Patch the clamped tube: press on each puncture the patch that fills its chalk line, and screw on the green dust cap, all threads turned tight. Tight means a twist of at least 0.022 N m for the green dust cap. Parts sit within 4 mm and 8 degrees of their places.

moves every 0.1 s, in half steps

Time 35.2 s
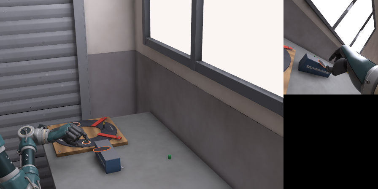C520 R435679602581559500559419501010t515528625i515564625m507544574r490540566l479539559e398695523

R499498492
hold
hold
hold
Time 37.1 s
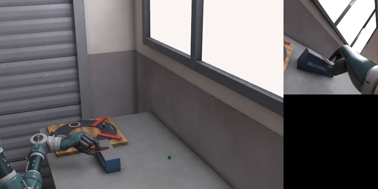C520 R447687600581558499558419500009t515529625i515564625m507544574r490540566l479539559e396695518

Rt500506500
Rt500506500i500495500
Rt500506500i500495500
Rt500500499i501495500
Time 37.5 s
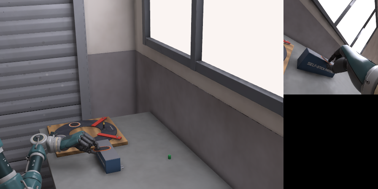C520 R447687600581558499558419500000t515537625i516558626m507544574r490540566l479539559e396695518

Ri500495500
R498498501t501506498i501495498
Rt501512497i501493497m500500497r500500498l500501498
Rt501516496i502491496r500500497l501500497
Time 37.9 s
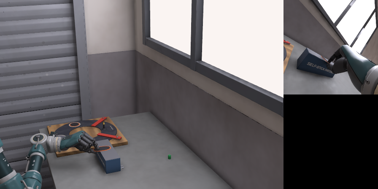C520 R447686600581558499558419500000t515538624i516556626m506544573r490540565l479539559e396695518

R496496501t501511497i502489496m500500497l501500497
R492480501t500508497i502487495m500500497r500500497l501501497
R488460502501498502500m500500497r500500497l501500497
R482446504501490502500m500500497r500500497l500500498e515492501
